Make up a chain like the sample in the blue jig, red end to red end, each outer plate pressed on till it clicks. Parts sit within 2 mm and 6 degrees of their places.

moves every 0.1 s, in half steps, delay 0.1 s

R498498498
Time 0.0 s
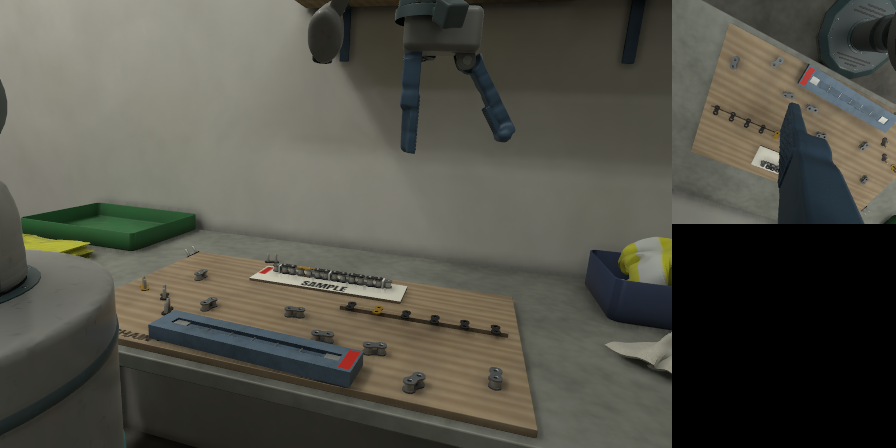C514 R525515388500600500401500514090e442409362

B496504500
B487513500
B476524500
B468531500
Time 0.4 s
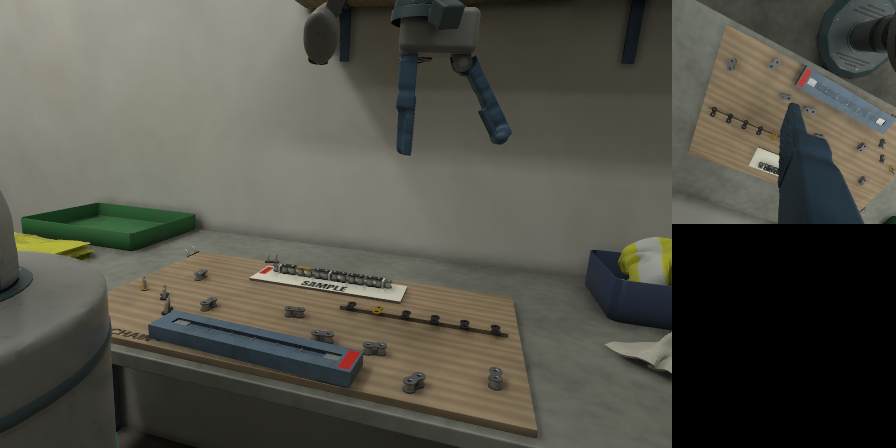C514 R522515386499600500401499514090e440409360

B467532500
B474526500
B486514500
hold
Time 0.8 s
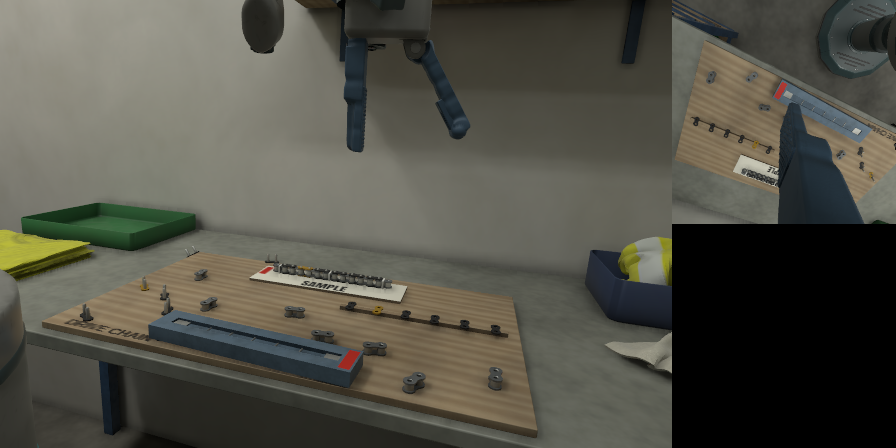C514 R508514375500600500401500514090e426409350

hold
hold
hold
hold
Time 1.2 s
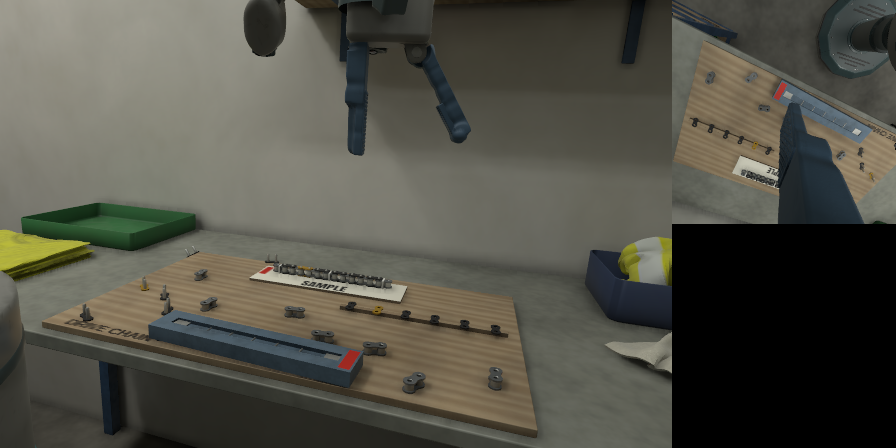C514 R508515375499600500401499514090e426410349

hold
hold
R489500506500500502484
R474504516500498502467
R456512529501496504500
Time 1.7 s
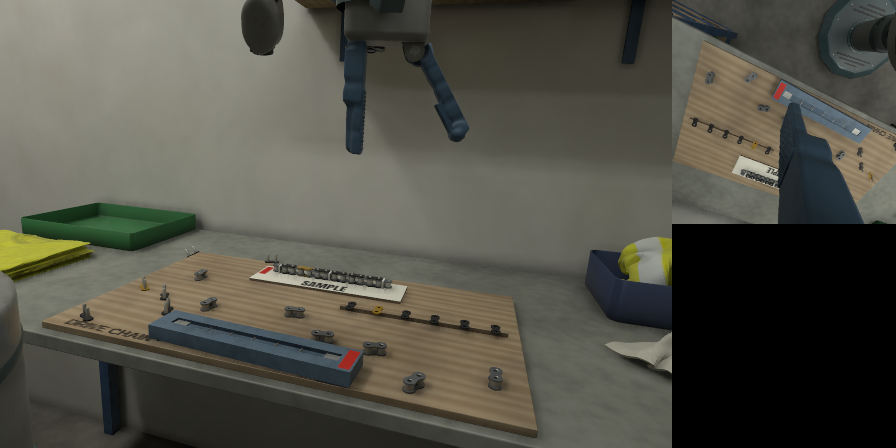C514 R508515375499600500401499514090e425409349

R439516541501494506460
R424522553501494510482
R416524564502492512482
R410528566502492512500
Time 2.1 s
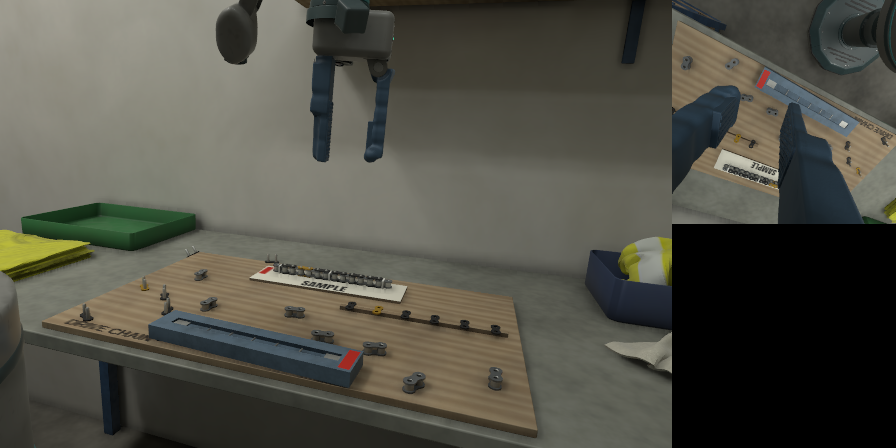C514 R497519384495600500401495511041e422408351

R408528568503492512500
R407528567503492512500
R409528566501492512500
R408528565501492514500
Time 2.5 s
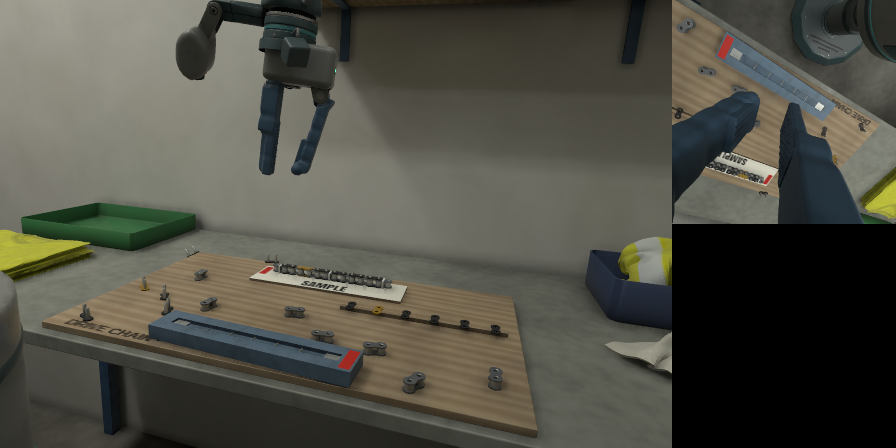C514 R479525398488599500401488505025e419408355

R408528567501492514500
R407528566503492514500
R407526568503492512500
R409526567503492512500
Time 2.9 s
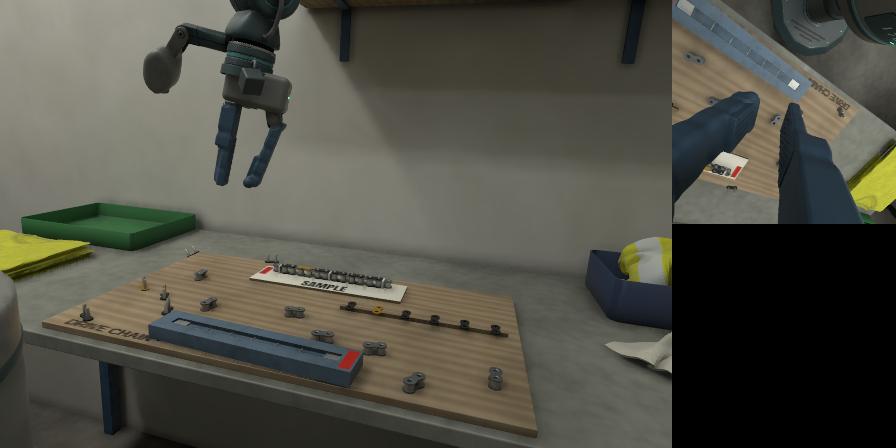C514 R459531413478598499402478499025e417409363

R408526566501492512500
R414526565501492514500
R419524560501492512500
R432520549502494510500
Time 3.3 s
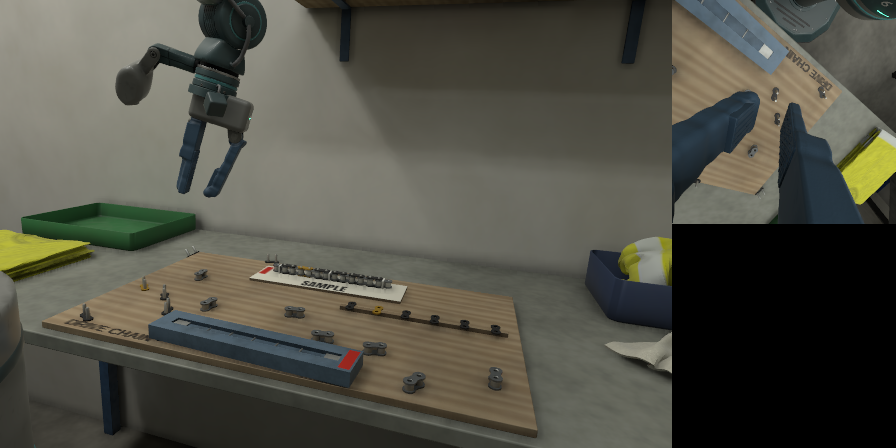C514 R441537427471596497405471494025e416412373

R443516538502496508500
R461508527502498506500
R475506519
R488500508502500502500
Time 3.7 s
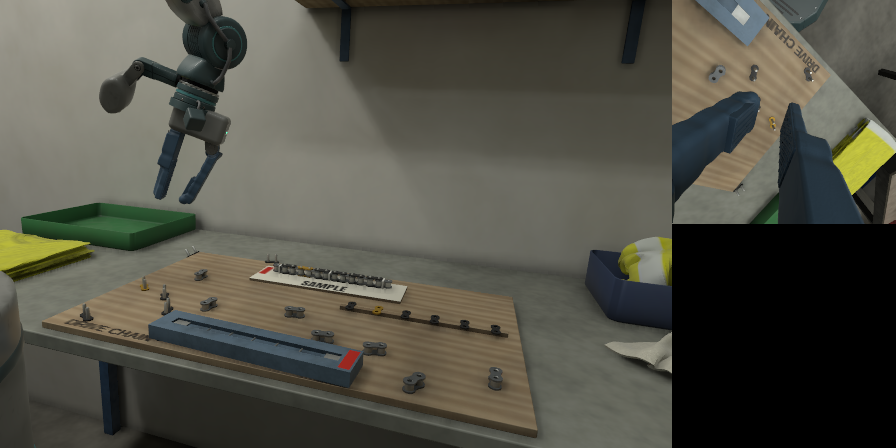C514 R432540434467594496406467491025e415414377

hold
hold
R498498498
hold
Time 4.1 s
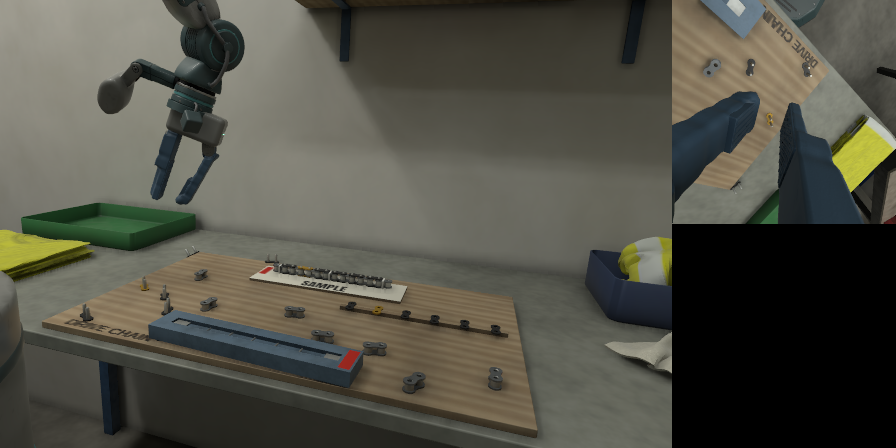C514 R430541435466594497406466491025e415414377

hold
hold
R496496498
hold
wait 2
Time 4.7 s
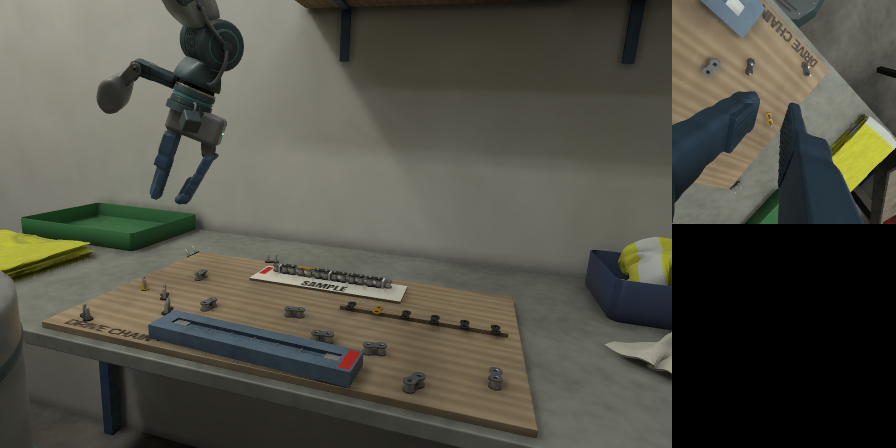C514 R430540435466594497406466491025e415414377

hold
R498504496e502510504
R498516496e502520504
R498530498e502536504
R498542498e502546506
R498552498e504552508
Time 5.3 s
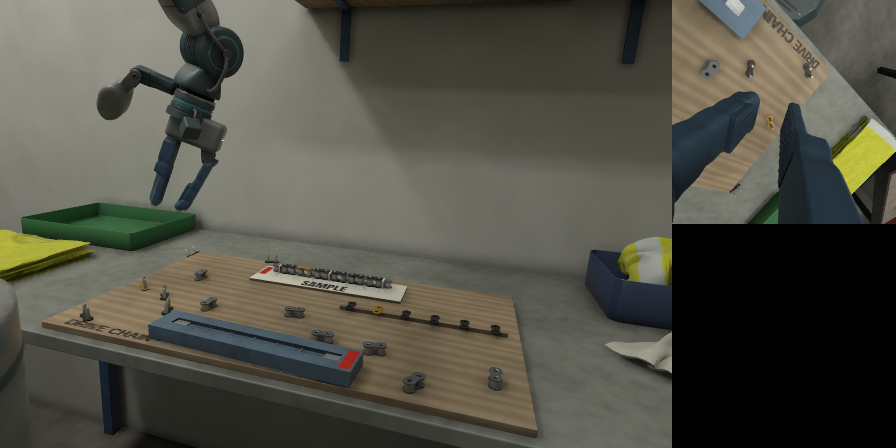C514 R430544435466594497406466491025e415417378

R498554498e506552510
R498548498e504550508
R498542498500500500500e502546504
R498538498e502546502
